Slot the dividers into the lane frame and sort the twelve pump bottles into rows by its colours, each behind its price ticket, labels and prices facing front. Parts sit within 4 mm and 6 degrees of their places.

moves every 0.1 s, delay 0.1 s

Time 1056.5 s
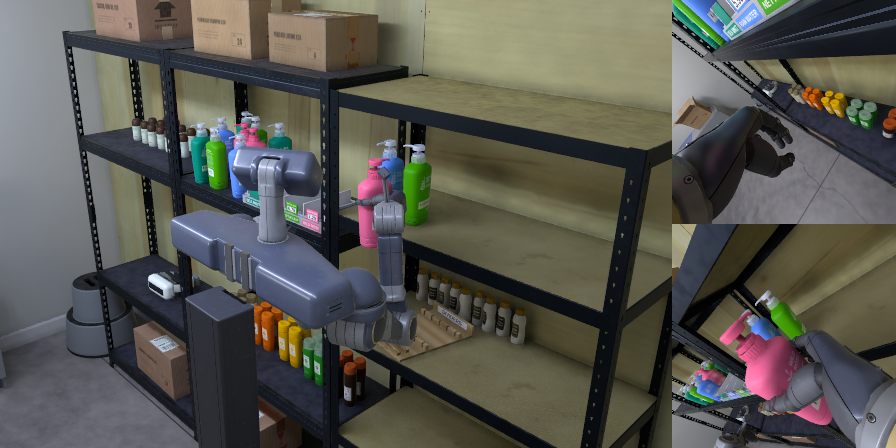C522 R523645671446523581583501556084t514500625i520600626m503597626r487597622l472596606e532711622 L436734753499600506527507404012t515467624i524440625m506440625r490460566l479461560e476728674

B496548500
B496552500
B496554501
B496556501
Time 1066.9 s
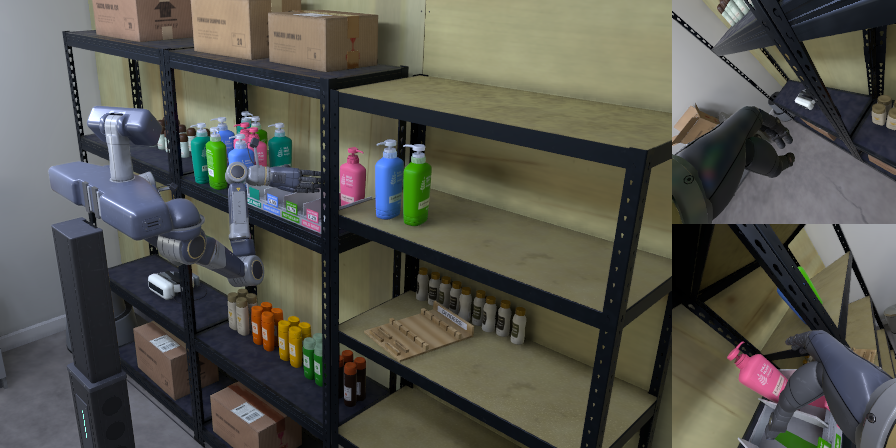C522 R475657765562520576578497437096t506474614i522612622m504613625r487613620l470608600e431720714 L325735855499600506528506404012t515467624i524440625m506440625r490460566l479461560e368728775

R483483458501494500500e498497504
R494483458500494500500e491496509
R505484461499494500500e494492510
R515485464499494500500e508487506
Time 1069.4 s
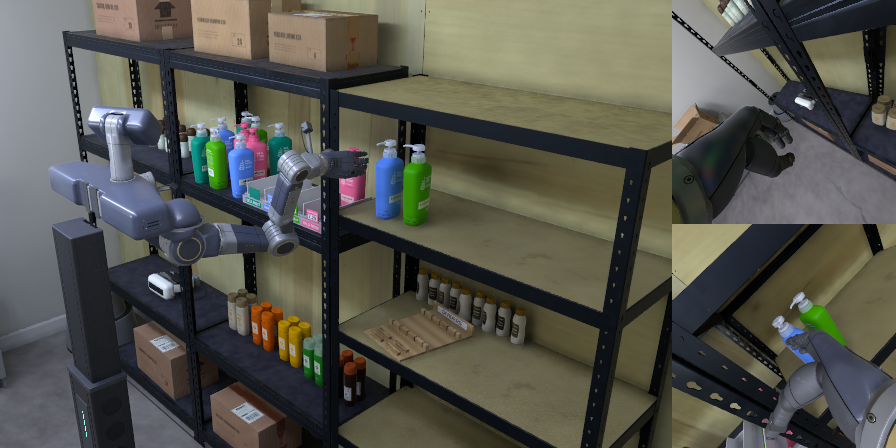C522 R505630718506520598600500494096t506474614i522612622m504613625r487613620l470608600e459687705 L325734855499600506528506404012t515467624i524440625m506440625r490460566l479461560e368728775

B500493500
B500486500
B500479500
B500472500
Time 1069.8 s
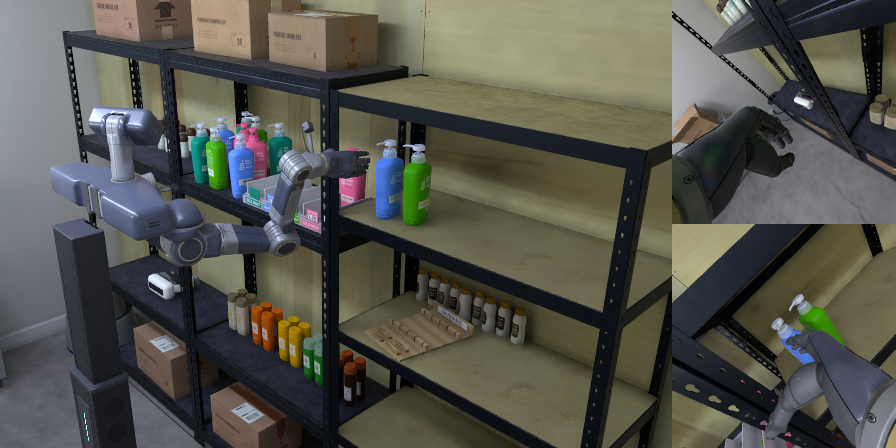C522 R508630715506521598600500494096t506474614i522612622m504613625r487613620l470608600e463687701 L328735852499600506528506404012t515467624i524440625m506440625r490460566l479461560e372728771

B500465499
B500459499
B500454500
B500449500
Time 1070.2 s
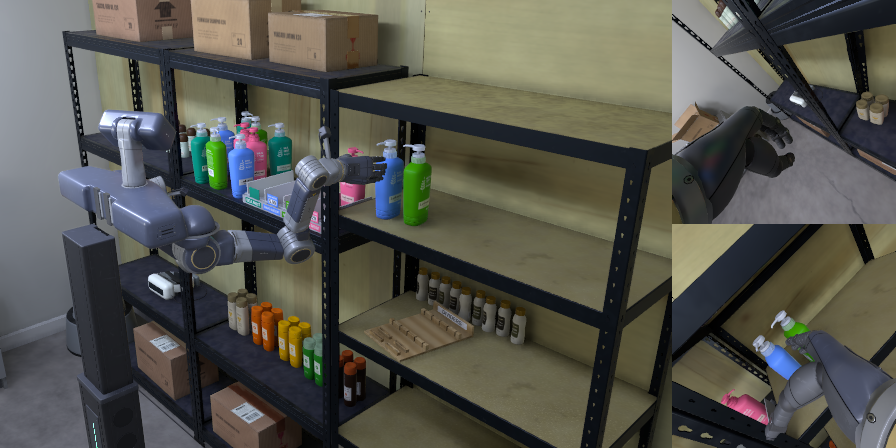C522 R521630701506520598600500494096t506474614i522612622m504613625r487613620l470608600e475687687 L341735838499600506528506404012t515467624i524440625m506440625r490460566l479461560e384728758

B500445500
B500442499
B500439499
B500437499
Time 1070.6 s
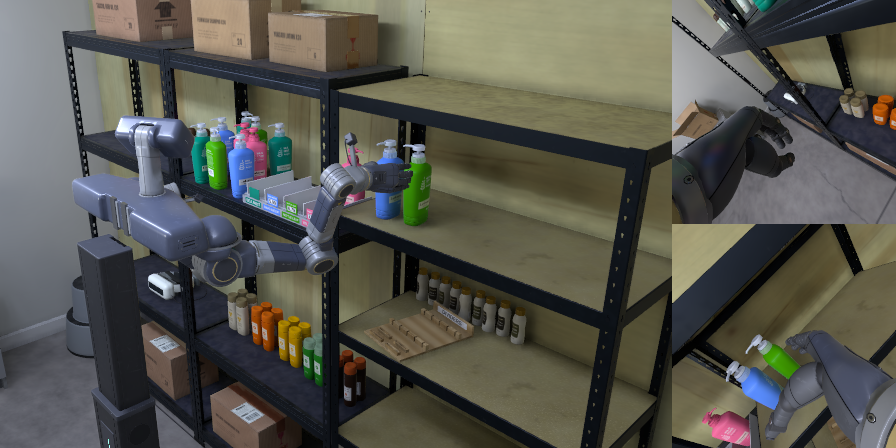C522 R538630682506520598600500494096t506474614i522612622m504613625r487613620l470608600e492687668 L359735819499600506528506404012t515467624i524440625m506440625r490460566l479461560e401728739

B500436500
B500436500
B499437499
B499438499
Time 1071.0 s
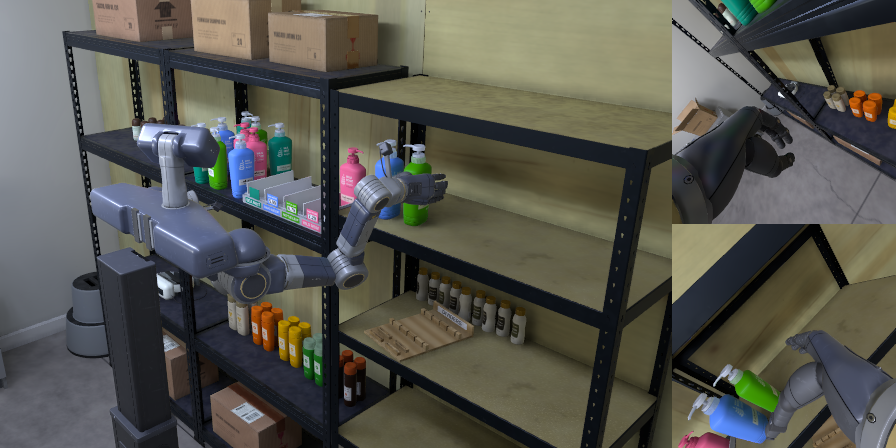C522 R558630659506520598600500494096t506474614i522612622m504613625r487613620l470608600e512687646 L379734797499600506528507404012t515467624i524440625m506440625r490460566l479461560e421728717

B500441500
B500444500
B500448499
B500452499
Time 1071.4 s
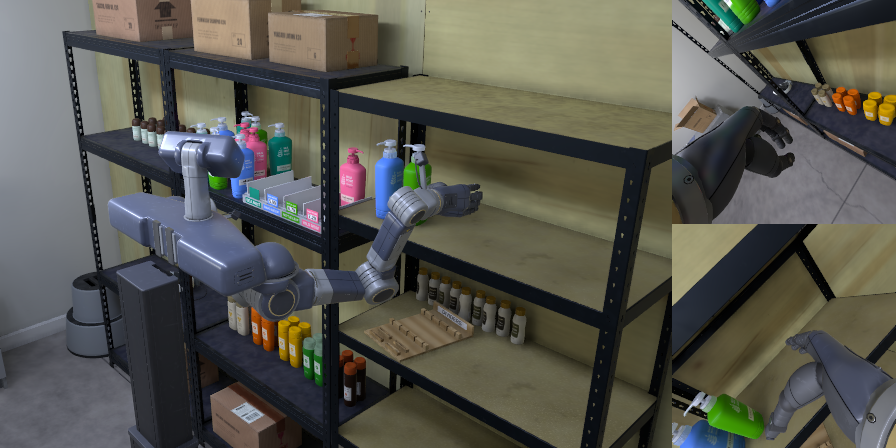C522 R575630640506520598600500493096t506474614i522612622m504613625r487613620l470608600e529687627 L396734778499600507528507404012t515467624i524440625m506440625r490460566l479461560e438728698

B500457500
B500463500
B500469500
B500476500
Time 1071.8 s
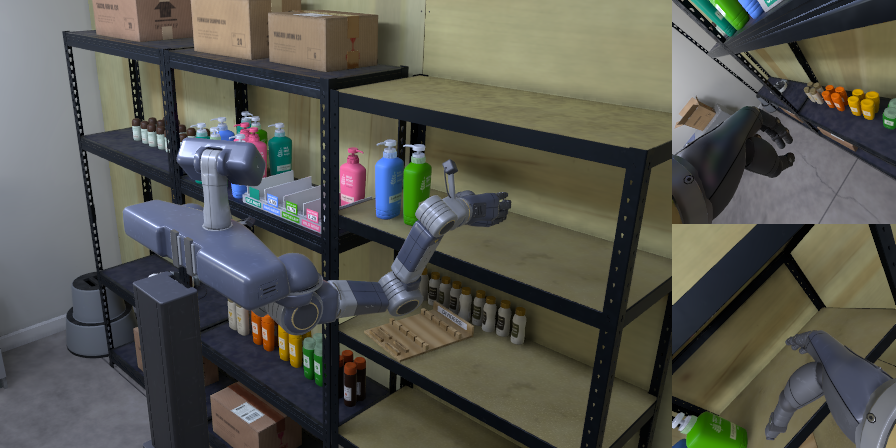C522 R587630627506520598600500493096t506474614i522612622m504613625r487613620l470608600e540687615 L408734765499600507528507404012t515467624i524440625m506440625r490460566l479461560e449728686

B500483500
B500490500
hold
hold
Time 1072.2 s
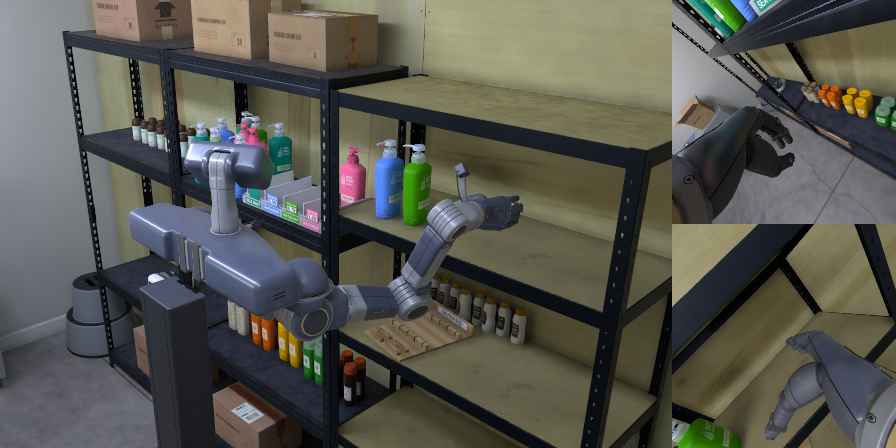C522 R590630623506520598600500493096t506474614i522612622m504613625r487613620l470608600e544687611 L411734762499600507528507404012t515467624i524440625m506440625r490460566l479461560e453728682

hold
hold
hold
hold
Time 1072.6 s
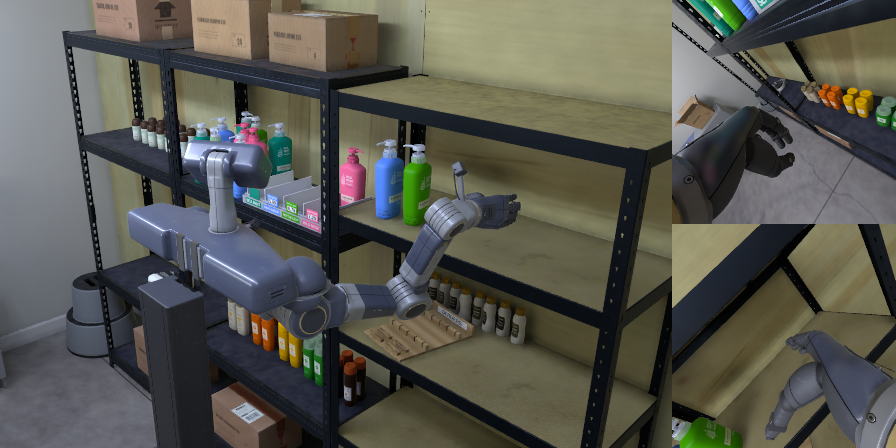C522 R589630625507520598600500493096t506474614i522612622m504613625r487613620l470608600e544687611 L410735763499600506528506404012t515467624i524440625m506440625r490460566l479461560e453728682

R499502506500497500500t507512508i499494502m500493500r501494501l501497502 L508499495
R497504517500493500500t508513508 L515499494
R496506527500490500500t507512507 L522500493
R496508533500489500500t504506503 L526500491
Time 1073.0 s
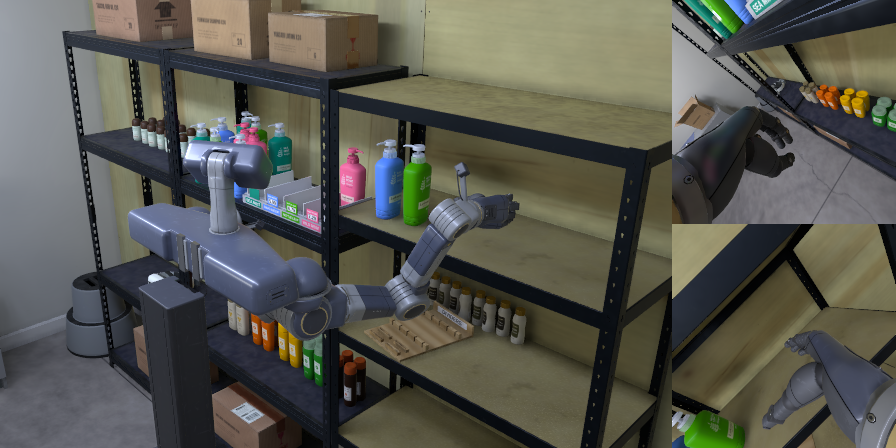C522 R589632631497520598600500503096t513486622i521606624m504606625r488607621l471605602e542689613 L417734760499600507528507404012t515467624i524440625m506440625r490460566l479461560e454729677

R495510540500486500500 L526499491
R494511544500484500500 L524499491
R494511546500483500500 L519499492
R494511547500483500500 L514499494
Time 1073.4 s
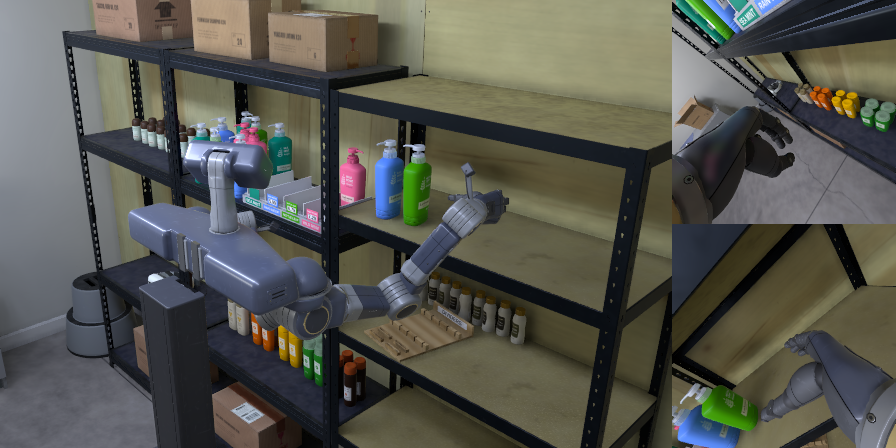C522 R586637651474521594596500527096t515488623i521606624m504606625r488607621l471605602e537691619 L428734756499600507528507404012t515467624i524440625m506440625r490460566l479461560e456731670

R494512548500483500500 L507500497
R493512549500483499500 L501500499
R493511549500483499500
R492510548500484499500
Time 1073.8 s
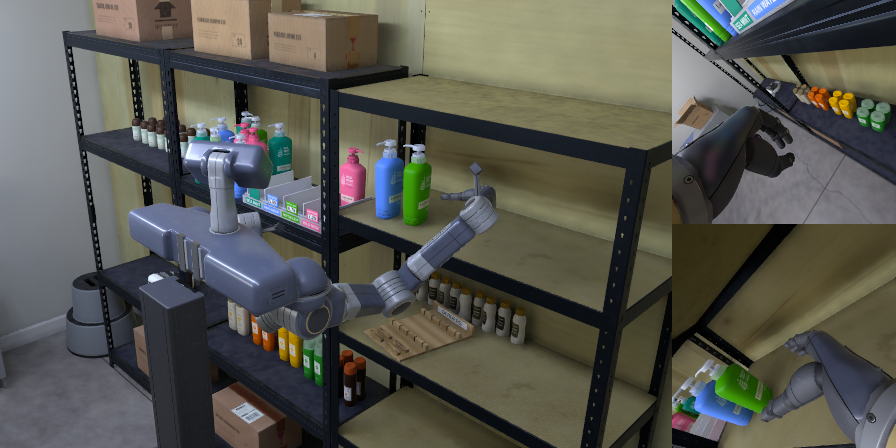C522 R583643673450522584586500552096t515488623i521606624m504606625r488607621l471605602e534690622 L430734756499600506528506404012t515467624i524440625m506440625r490460566l479461560e457731669

R491510548500484500500
R489509547500484500500
R488507543499485500500
R486506538499487499500
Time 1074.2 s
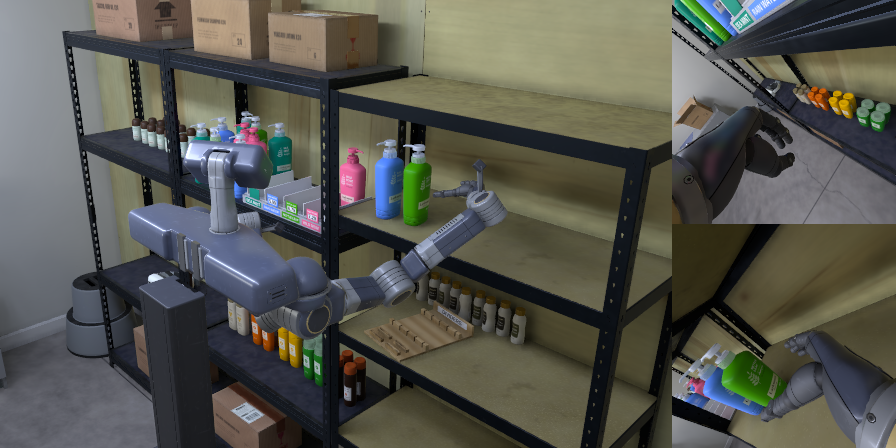C522 R578647694430522568570500572096t515488623i521606624m504606625r488607621l471605602e534682623 L430734756499600506528506404012t515467624i524440625m506440625r490460566l479461560e457731669

R485504531500491499500
R484502524500495500500
R485500516500498500500
R486499510
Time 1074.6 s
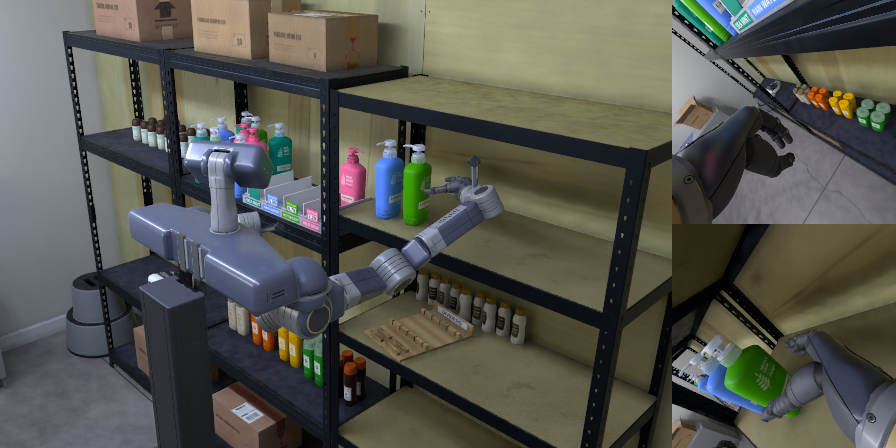C522 R572649706423522560562500579096t515488623i521606624m504606625r488607621l471605602e533677625 L430734756499600506528506404012t515467624i524440625m506440625r490460566l479461560e457731669

R491499504
hold
hold
hold
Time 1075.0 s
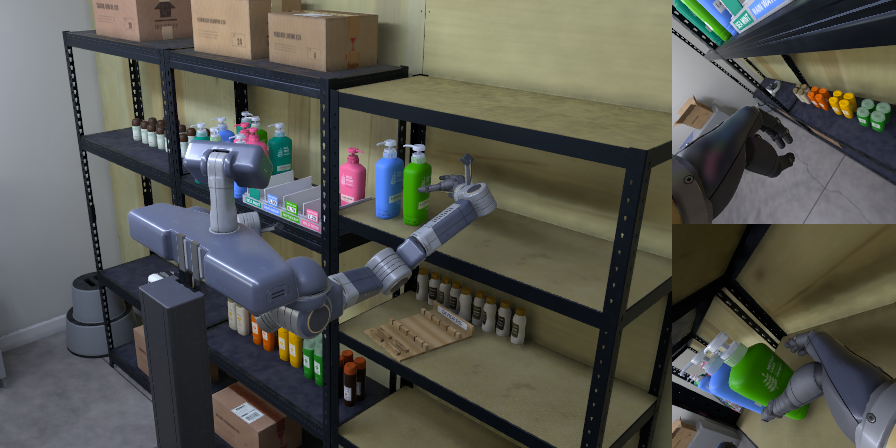C522 R570648707424522560562500578096t515488623i521606624m504606625r488607621l471604602e532678626 L429734756499600506528506404012t515467624i524440625m506440625r490460566l479461560e457731669

hold
hold
R498499497
L498499499
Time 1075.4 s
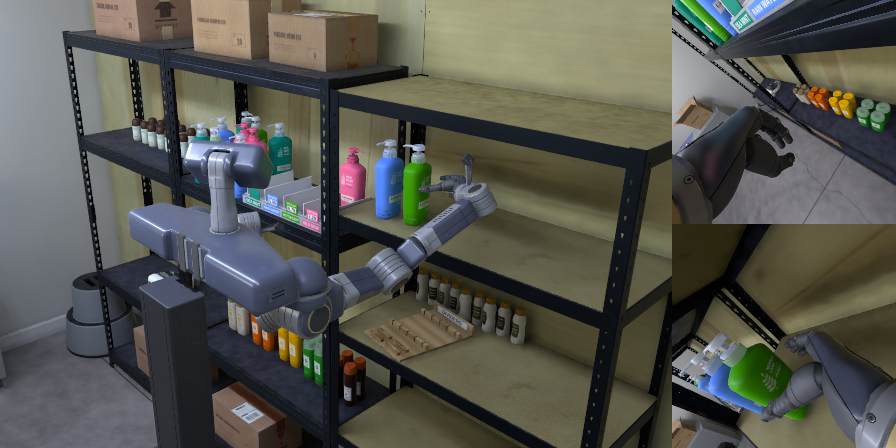C522 R570648707424522561562500578096t515488623i521606624m504606625r488607621l471604602e532678626 L430734756499600506528506404012t515467624i524440625m506440625r490460566l479461560e457731669

hold
hold
hold
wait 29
R494499503
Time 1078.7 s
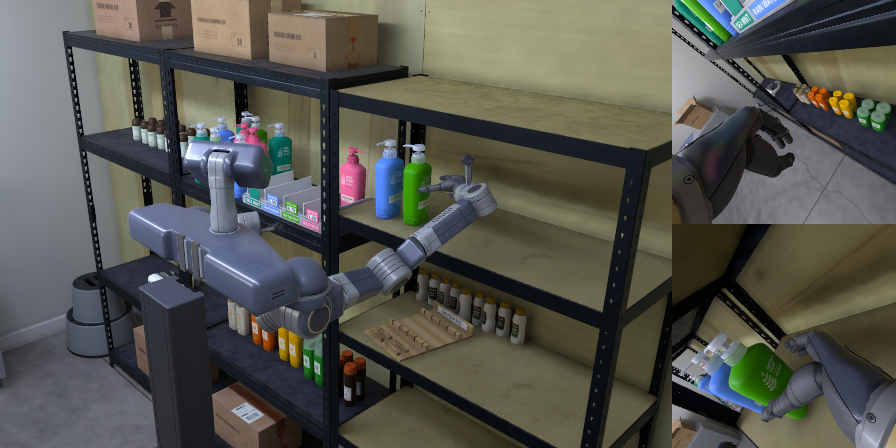C522 R570648707424522561562500578096t515488623i521606624m504606625r488607621l471604602e532678626 L429734756499600506528506404012t515467624i524440625m506440625r490460566l479461560e457731669

R488499508
R484500511
R483500511
R485500509
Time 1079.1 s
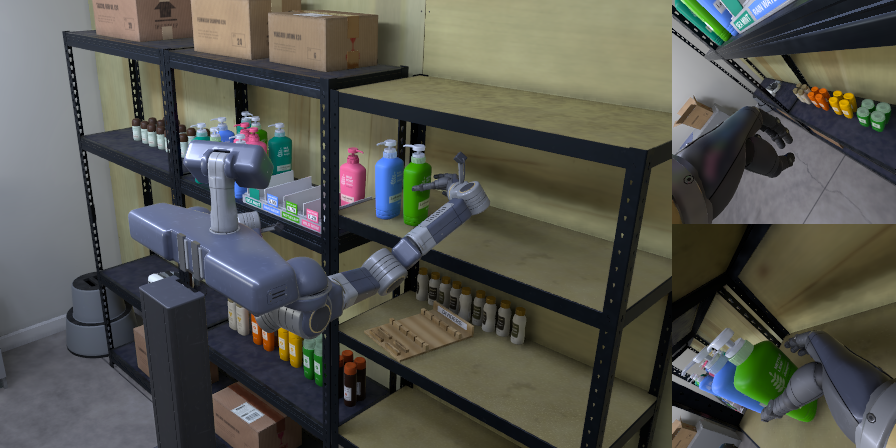C522 R564648712424522561562500578096t515488623i521606624m504606625r488607621l471604602e528680629 L429734756499600506528506404012t515467624i524440625m506440625r490460566l479461560e457731669

R487499507
R490499505
R493499503
R496499500
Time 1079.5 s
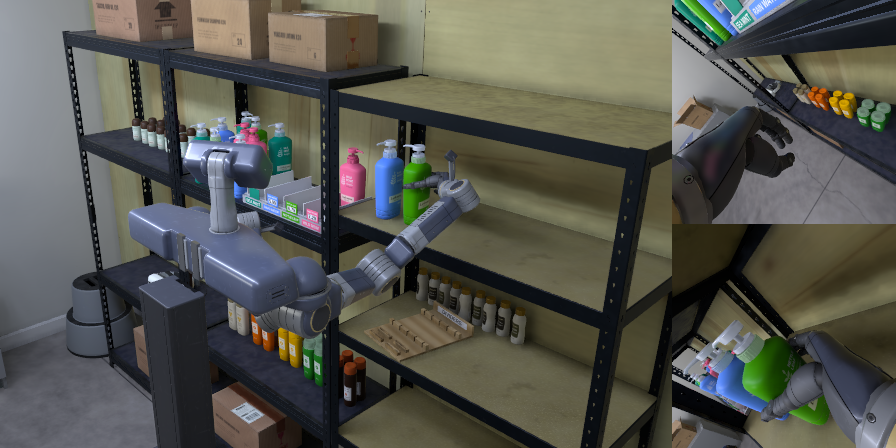C522 R560648715424523560562500578096t515488623i521606624m504606625r488607621l471604602e526681631 L429734756499600506528506404012t515467624i524440625m506440625r490460566l479461560e457731669

hold
R499500498
hold
Rt500505501i500497501m500497500r500497500l501499501
Rt500514501i500485501m500489500r500489500l501493504
Rt500514501i500485501m500487500r500487500l501492504
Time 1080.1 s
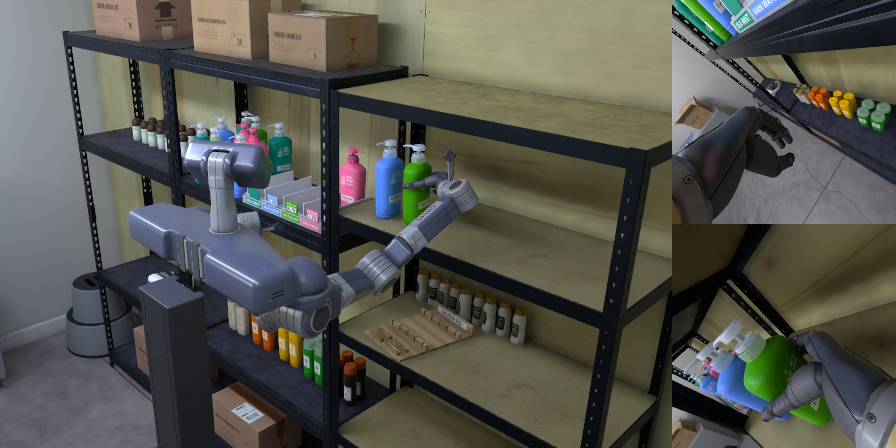C522 R559648715424522561562500578096t515491624i521604624m504605625r488605621l472604603e525681631 L429734756499600506528506404012t515467624i524440625m506440625r490460566l479461560e457731669

Rt500506500i500496501m500488501r500488500l500492504
Rt500511502i500495502m500500501r500498501l500496502
Rt500530502i499487503m500497501r500496501
Rt502547497i499477501m500492500r500495501
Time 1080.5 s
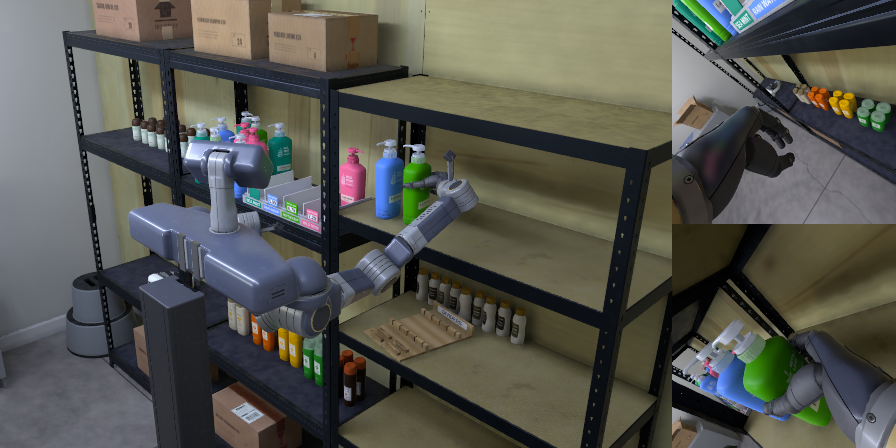C522 R559649715424522561562500578087t515496624i521598625m504598626r487596621l472595607e525681631 L429734756499600506528506404012t515467624i524440625m506440625r490460566l479461560e457731669

Rt502547496i499476501m500490500
Ri500475501m500488500l500499500 L500500500
Ri500475501
hold
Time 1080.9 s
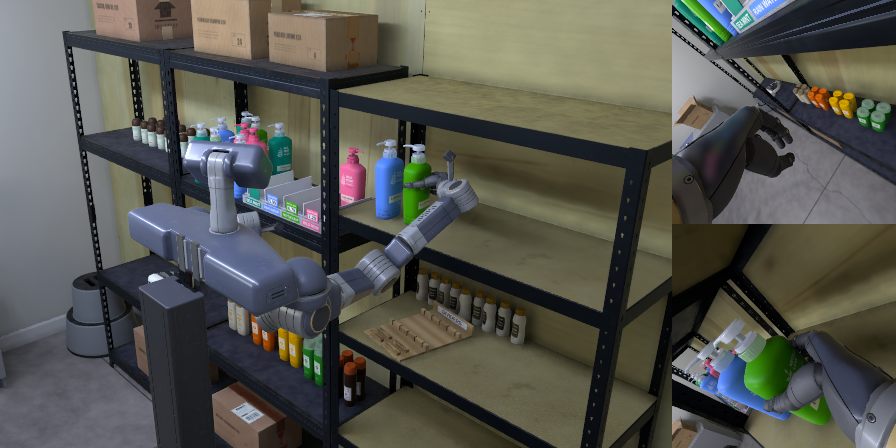C522 R559648715424522561562500578083t515500625i521597625m504597625r487597622l472594607e525681631 L429734756499600506528506404012t515467624i524440625m506440625r490460566l479461560e457731669

hold
R499496499
R499492499 L500499498
R500488498
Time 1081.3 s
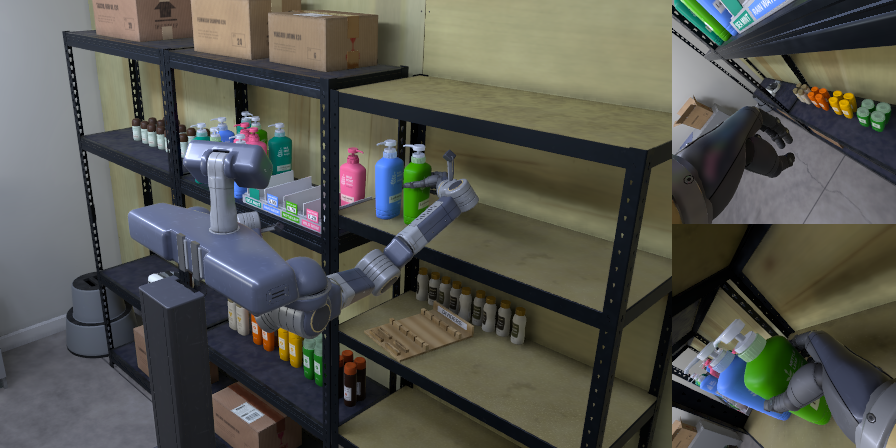C522 R559648716424523560562500578083t514500625i520597625m503597626r487597622l472594607e526680631 L429734756499600506528506404012t515467624i524440625m506440625r490460566l479461560e457731669

R500484495501502500500
R500485491500505500500
R499490489500508499500
R500494487501510499500t506544495r501493501
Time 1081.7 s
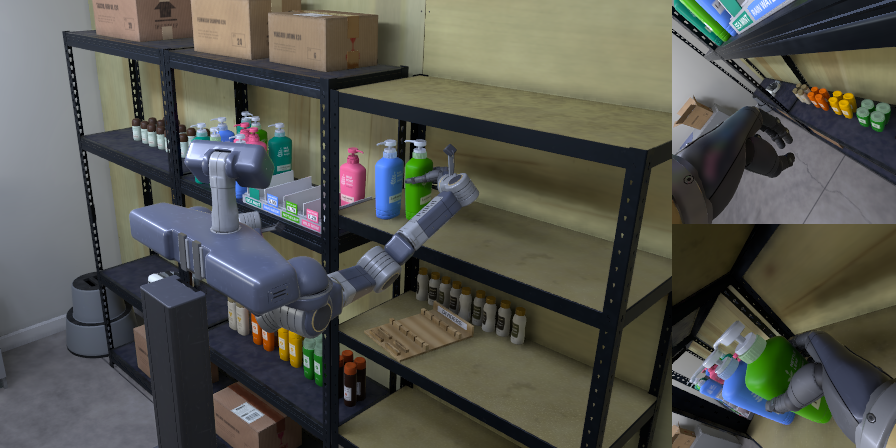C522 R561644715427523564566501575083t513500625i520597625m503598626r487597621l472594607e525681632 L430734756499600506528506404012t515467624i524440625m506440625r490460566l479461560e457731669

R501496487501510500500
R502496486500512500500
R502496486500513500500
R503496484500515500500
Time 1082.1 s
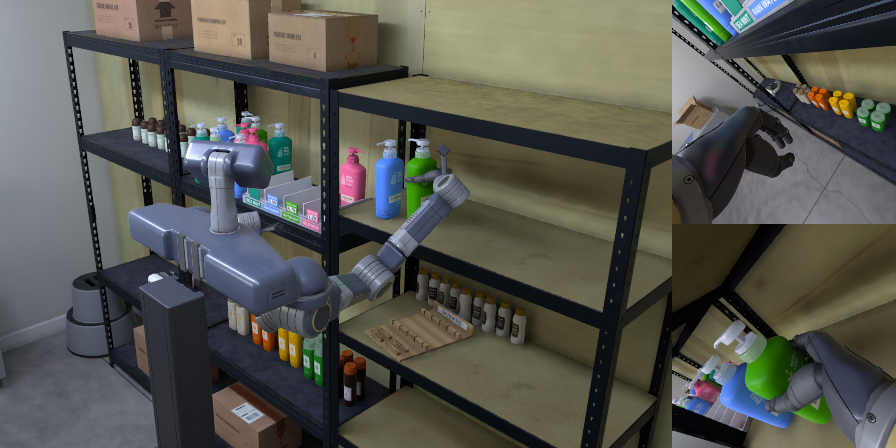C522 R562643710440523576579500562082t514500625i520597625m503598626r487597622l472594607e521689633 L430734756499600506528506404012t515467624i524440625m506440625r490460566l479461560e457731669

R502495482500516500500e488514503
R501495482501517500500
R500496483501517499500
R500497484500518499500
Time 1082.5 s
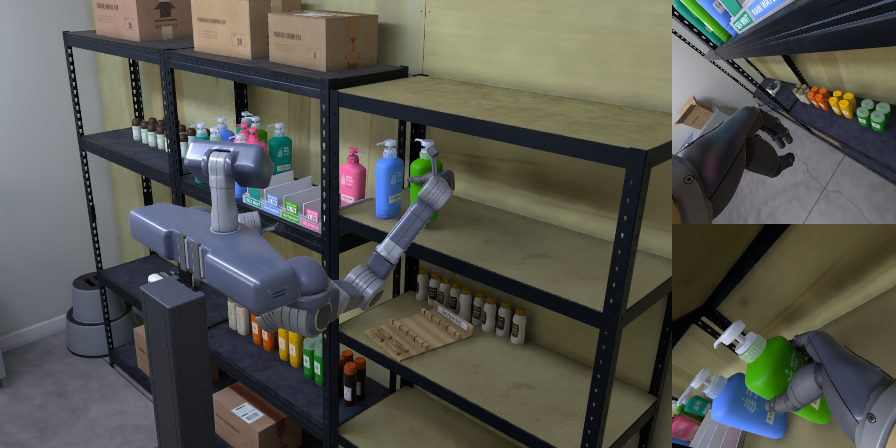C522 R564642704461522589592500540082t514500625i520597625m503598626r487597622l472594607e515696634 L430734756499600506528506404012t515467624i524440625m506440625r490460566l479461560e457731669

R500497485500518500500
R500498486500518500500t506544495
R499498486500518500500
R498498486500518500500
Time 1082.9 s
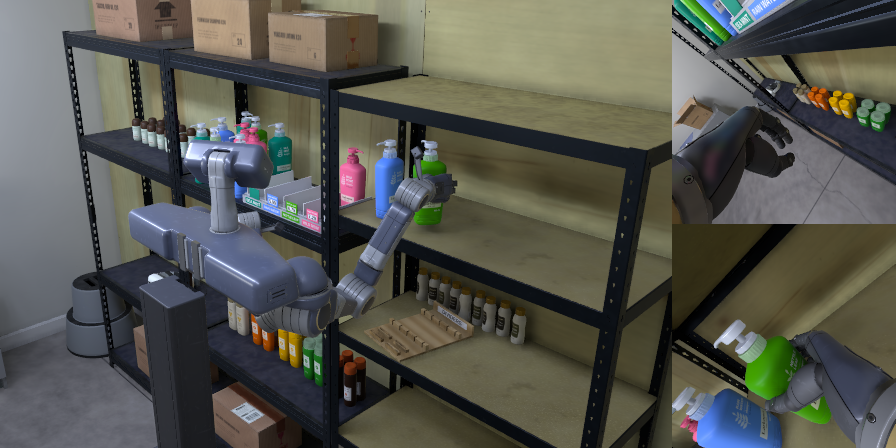C522 R566642698488523597599500512082t514500625i520597625m503598626r487597622l472594607e509701635 L430734756499600506528506404012t515467624i524440625m506440625r490460566l479461560e457731669

R499498487500518500500
R499499487500518499500
R499499487500517499500
R499499487500518500500
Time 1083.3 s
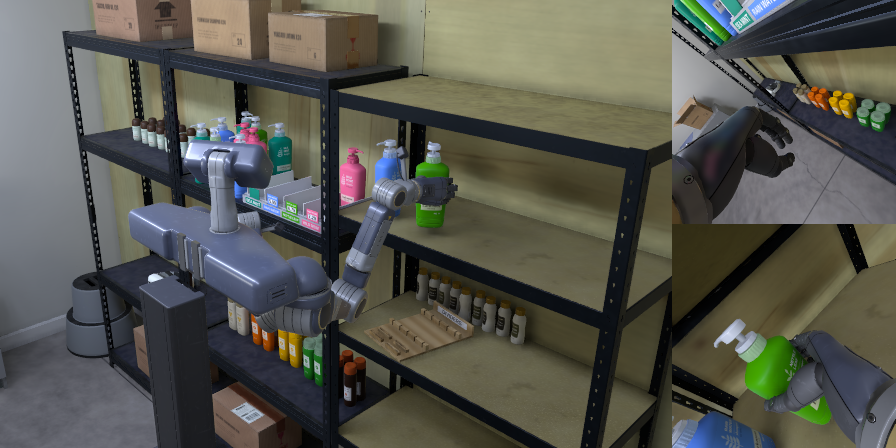C522 R567642693516522596599500484082t515500625i520597625m503598626r487597622l472594607e504705635 L429734756499600506528506404012t515467624i524440625m506440625r490460566l479461560e457731669

R499500488500518500500
R499501489500517500500
R499501490500516500500
R499499490500514500500
